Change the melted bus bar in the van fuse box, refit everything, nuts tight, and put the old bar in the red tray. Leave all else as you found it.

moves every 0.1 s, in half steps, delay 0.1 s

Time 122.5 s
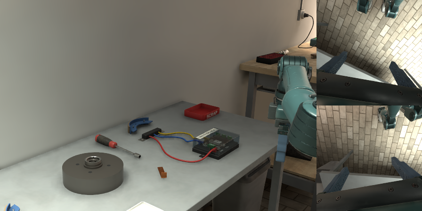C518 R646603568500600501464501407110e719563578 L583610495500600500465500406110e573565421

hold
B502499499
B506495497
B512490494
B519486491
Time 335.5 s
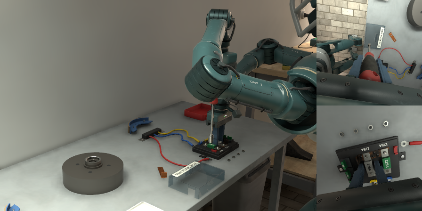C518 R561656616500600500437500423022e613575662 L545588547500600499428500569034e531558478

hold
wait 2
R500496500
R500490500
R500480500
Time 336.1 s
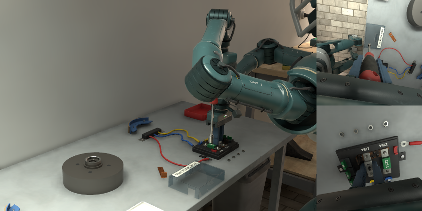C518 R561655615500600500437500423017e613575662 L545588547500600499428500569034e531558478

R501474503
R512470516
R527470534
R548480560
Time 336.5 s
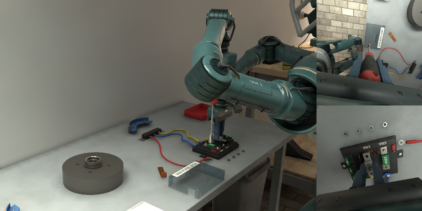C518 R562650617500600501437500423017e615572664 L545588547500600499428500569034e531558478

R566494579
R568504583e590494548
R561514575e582502538
R540534548e546512520
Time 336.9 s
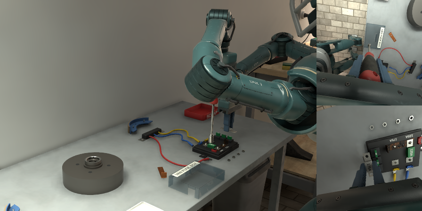C518 R575648632499600500437500423017e633570674 L545588547500600499428500569034e531558478

R520550524
R508550508
R502544501
R500530500
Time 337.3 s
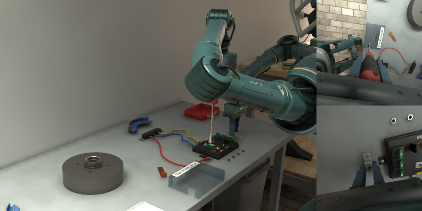C518 R581657639500600500437500423017e639574677 L545588547500600499428500569034e531558478

R498514499500500500511
hold
hold
hold
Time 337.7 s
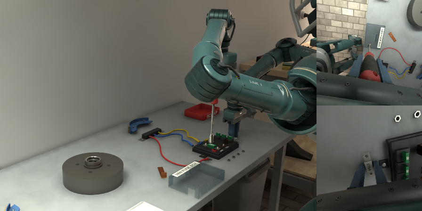C518 R580661639500600500437500422028e637576677 L545588547500600499428500569034e531558478

R502500501
hold
R500500500
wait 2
R500492500
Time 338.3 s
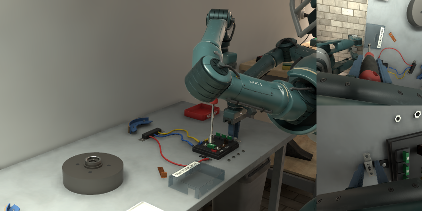C518 R581661639500600500437500423028e637576677 L545588547500600499428500569034e531558478

R500482500
R500466500
R499456497
R490454489
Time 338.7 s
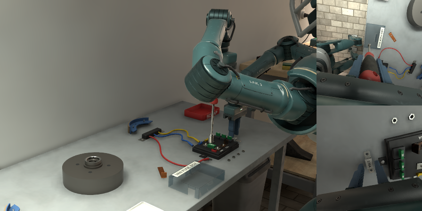C518 R581656639500600500437500423028e638574677 L545588547500600499428500569034e531558478

R480460476
R461474454
R446488435e428492466
R436496422e414496453
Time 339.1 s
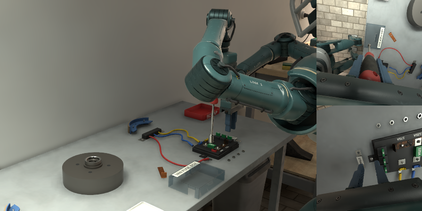C518 R574648632500600500437500422028e634571675 L545588547500600499428500569034e531558478

R432500416e409504443
R435500419e419506440
R441500426
R454500445
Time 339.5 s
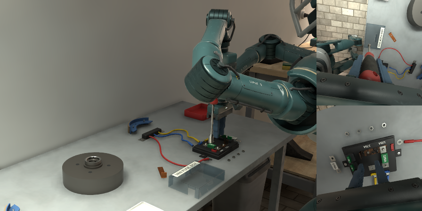C518 R560648614500600501437501423028e615571663 L545588547500600499428501569034e531558478

R471500466
R488500484
hold
hold
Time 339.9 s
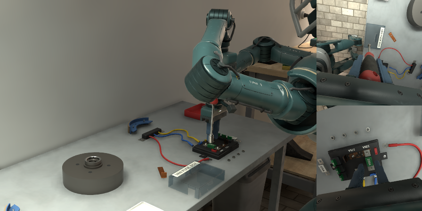C518 R555648607500600500437501423028e607572655 L545588547500600499428500569034e531558478

R499500502
R499502502
R500508500
R500516500
R500526500
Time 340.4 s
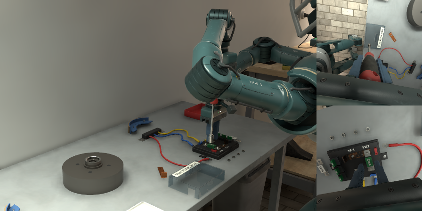C518 R554649607500600500437500422028e607573656 L545588547500600499428500569034e531558478

R502534501
R502526501
R500514500
hold
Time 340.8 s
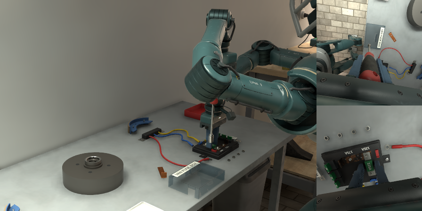C518 R554655608500600500437500423028e606576655 L545588547500600499428500569034e531558478

hold
R501500498500500500482
hold
R500500500
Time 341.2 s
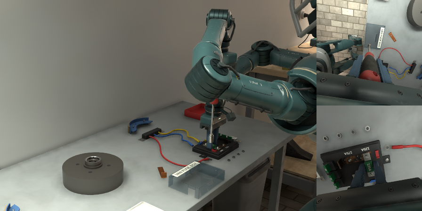C518 R554656607500600500437500423018e606576655 L545588547500600499428500569034e531558478

hold
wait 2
R500496500500500500504
R500492500
R500482500
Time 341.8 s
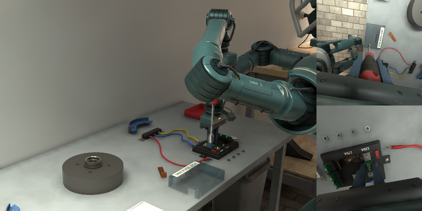C518 R554655607500600500437500423017e606576655 L545588547500600499428500569034e531558478

R502476501
R509470510
R519470526
R539478550
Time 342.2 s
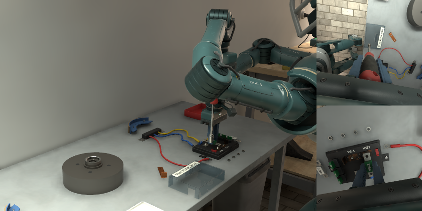C518 R555650608500600500437500422017e608574656 L545588547500600499428500569034e531558478

R558488572
R570496585e581484560
R572500589
R574500590
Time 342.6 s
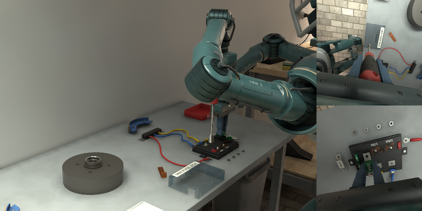C518 R567647623499600500437500422017e622570668 L545588547500600499428500569034e531558478

R572502589
R564510578
R550520561
R530536537
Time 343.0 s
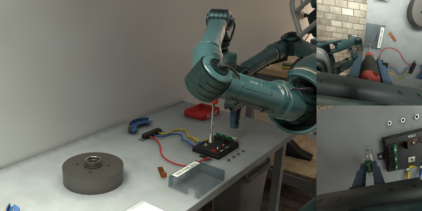C518 R582648641499600500437500422017e643571678 L545588547500600499428500569034e531558478

R513550515e505520504
R505550504e491516500
R500540500
R500526500
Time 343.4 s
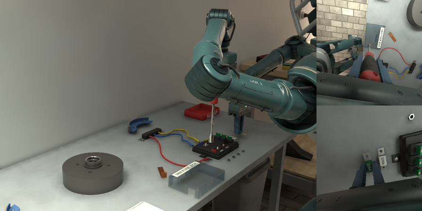C518 R587658646500600500437500422017e647575680 L545588547500600499428500569034e531558478

R500512500500500500511
hold
hold
hold
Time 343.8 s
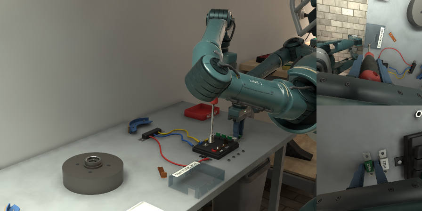C518 R587661646500600500437500422028e646576680 L545588547500600499428500569034e531558478

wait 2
R500490500
R500476500
R498460499
R496448498499502502486
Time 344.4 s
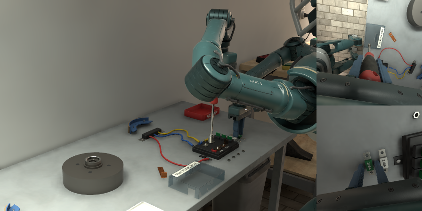C518 R587659646500600500437500422028e647575680 L545588547500600499428500569034e531558478

R490452483501500503500
R478460460505500504500
R462476433508500508500e439480480
R450490410510500511500e411482465
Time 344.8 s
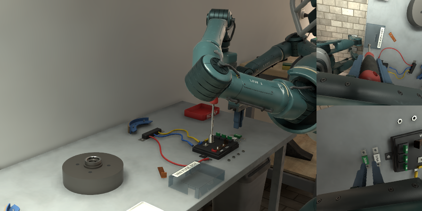C518 R584649642498600502437500423014e645571679 L545588547500600499428500569034e531558478

R446498400510500513500e401490456
R448500405510500513500e404492449
R461500426507500510500
R473500451504500506500
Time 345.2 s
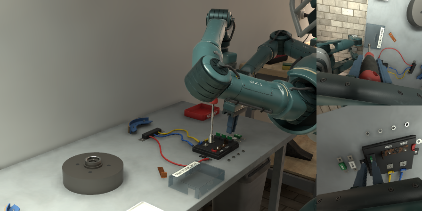C518 R573647622489599510437501423014e625568670 L545588547500600499428500569034e531558478

R487500479
hold
R500500500
hold
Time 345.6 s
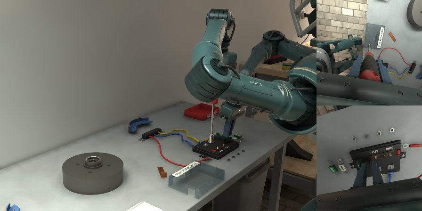C518 R569647615487598512436500423014e619568665 L545588547500600499428500569034e531558478

R500502500
R500506500
R500510500
R500518500
R499522502
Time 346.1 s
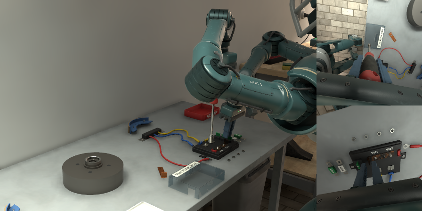C518 R569649615487598511437500423014e618568665 L545588547500600499428500569034e531558478

R499522502
R500520500
R500516500
R500508500
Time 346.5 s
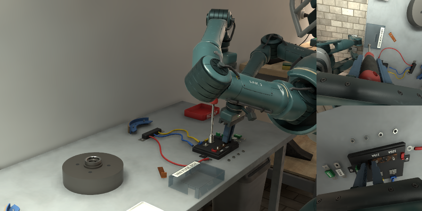C518 R569653616487598511436500423014e617571665 L545588547500600499428500569034e531558478

R500504500
hold
R500500500500500500486
hold
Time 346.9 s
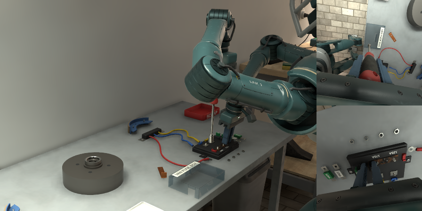C518 R569655616487598511436500423014e617572665 L545588547500600499428500569034e531558478

hold
hold
hold
hold
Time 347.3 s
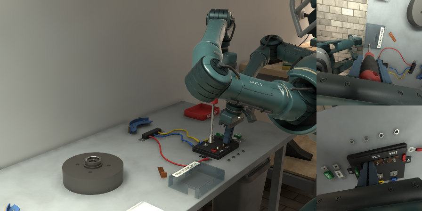C518 R569655616487598511437500423002e617572665 L545588547500600499428500569034e531558478

R500496500
R500490500
R500478500
R499468502
R499456502
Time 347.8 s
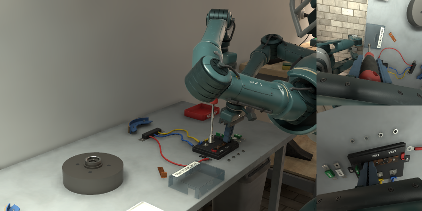C518 R569652615487598511437500423002e618571665 L545588547500600499428500569034e531558478

R499448506
R498452530
R497464556500502500500
R493480586500504500500
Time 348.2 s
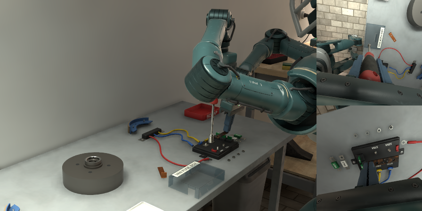C518 R569642618486598512437500423002e622565667 L545588547500600499428500569034e531558478

R490494612e562500534
R492500623500504500500e562504532
R491500625
R490502627502504501500
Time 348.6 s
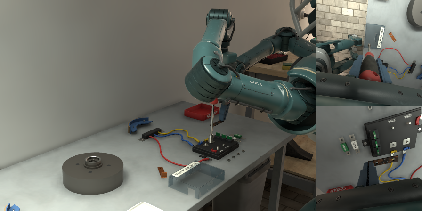C518 R567639641487598511435500424002e635565674 L545588547500600499428500569034e531558478

R491502625502504501500
R491500625502504501500
R491500625500504500500
R491500625500504500500
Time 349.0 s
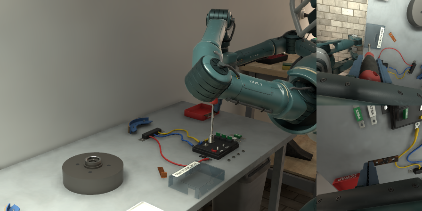C518 R565639669487598512432500426002e644569678 L545588547500600499428500569034e531558478

R491500625502504501500
R491500625502504501500
R491500620502504501500
R492502612
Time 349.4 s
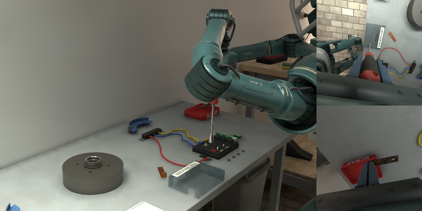C518 R564639697487599511430499429002e643573679 L545588547500600499428500569034e531558478

R491506601503502499500
R492508567
R494510534502502501500
R495506511
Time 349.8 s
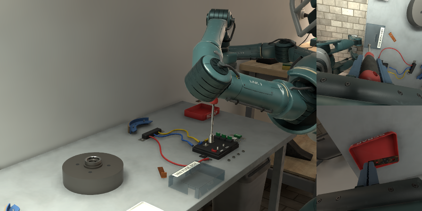C518 R563641718488599512429500430002e635578676 L545588547500600499428500569034e531558478

hold
hold
hold
R500498500
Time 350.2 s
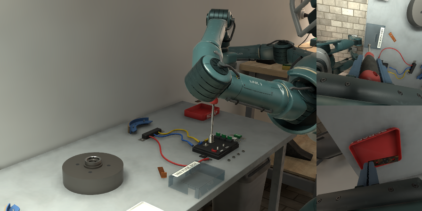C518 R562642719488598513428500430002e634579676 L545588547500600499428500569034e531558478

hold
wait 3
R500508500
R500520500
R503536499
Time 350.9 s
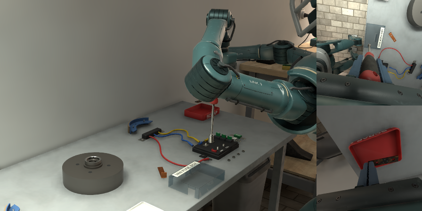C518 R562643719488598513428500430002e634579676 L545588547500600499428500569034e531558478

R504548500
R504550500
R503548499
R500536500
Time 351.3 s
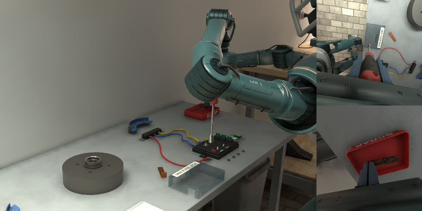C518 R563653719488598513428500430002e633584675 L545588547500600499428500569034e531558478

R498522499
R500510500
hold
hold
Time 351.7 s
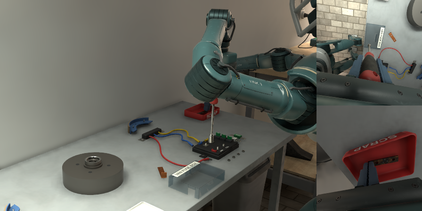C518 R563657719488598513428500430002e632587675 L545588547500600499428500569034e531558478

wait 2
R500500500
hold
R500504500
hold
R498504499
R498506499
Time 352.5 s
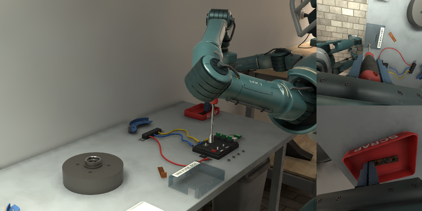C518 R563658719488598513428500430002e632587675 L545588547500600499428500569034e531558478

R500506500
R502506501
R500506500
R500500500
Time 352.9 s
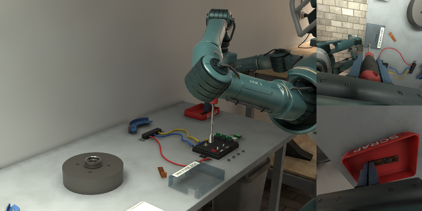C518 R563659719488598513428500430002e632588675 L545588547500600499428500569034e531558478

hold
hold
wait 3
R500500500500500500512
hold
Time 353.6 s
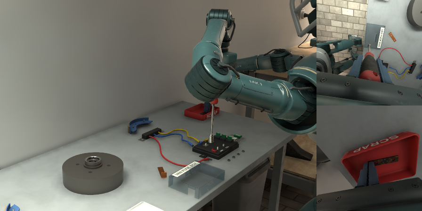C518 R563659719488598513428500430002e632588675 L545588547500600499428500569034e531558478

hold
hold
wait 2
R500488500
R500476500
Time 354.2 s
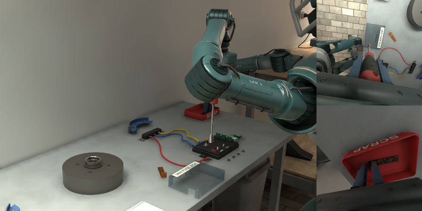C518 R563659719488598513428500430014e632588675 L545588547500600499428500569034e531558478

R500458500
R500444500
R500438500
R500436500
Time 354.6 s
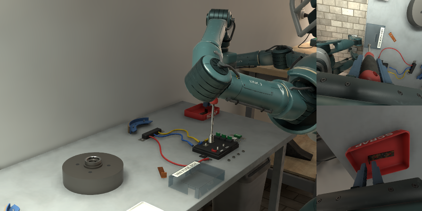C518 R563650719488598513428500430014e633583676 L545588547500600499428500569034e531558478

R500434500
R498436495498504499506
R493448477497514501500
R484460452495528502500
